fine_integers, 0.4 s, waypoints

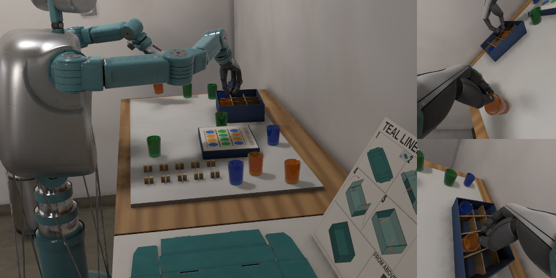R 659 -11 108, -7 1 -100, 91 42 -6, 13, tips 15 33 124, 21 61 125, 4 61 125. L 492 258 118, 0 0 -100, -93 36 0, 0, tips 15 -40 124, 21 -52 125, 4 -53 125. Base. Camera -140 -1726 613, 36 87 -34, 92 -39 -3
65934,-1140,10826,-16601,-25936,448,1302,1474,3316,12402,2067,6100,12495,357,6136,12544,49174,25758,11758,17738,-25869,32,0,1506,-4025,12380,2115,-5234,12506,411,-5259,12489,0,0,0

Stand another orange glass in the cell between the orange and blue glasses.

66125,-9067,11561,-15845,-26574,360,1398,1488,3295,12404,2065,6119,12495,359,6158,12544,54360,19218,16049,17717,-25832,-151,0,1632,-5296,11916,2005,-4376,12151,428,-4822,12319,3,-5,-1
